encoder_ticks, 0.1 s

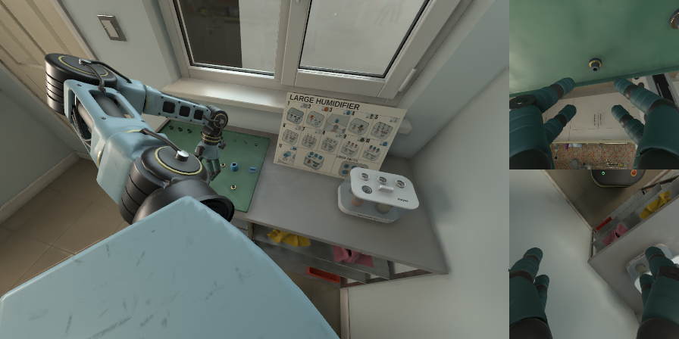R joints -40 134 58 106 -57 88 140, 431 -197 334, 0 0 -100, 0 100 0, 112, tips 19 -66 131, 19 66 131, -19 66 131, -19 -66 131. L joints 50 110 -84 111 -78 85 -72, 161 484 84, -50 -18 -85, 35 -94 0, 43, tips 19 30 131, 19 -30 131, -19 -30 131, -19 30 131. Torso joints 752. Base. Head 54 52. Camera 96 62 605, 36 50 -79, 81 -59 0
1588,3573,2709,3256,1397,3051,3644,112,19,-66,131,19,66,131,-19,66,131,-19,-66,131,2612,3298,1087,3316,1164,3016,1232,43,19,30,131,19,-30,131,-19,-30,131,-19,30,131,752,0,0,2048,2662,2639

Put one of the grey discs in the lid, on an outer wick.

1588,3572,2709,3257,1397,3051,3644,112,19,-66,131,19,66,131,-19,66,131,-19,-66,131,2603,3299,1071,3321,1156,2988,1233,43,19,30,131,19,-30,131,-19,-30,131,-19,31,131,752,0,0,2048,2662,2639
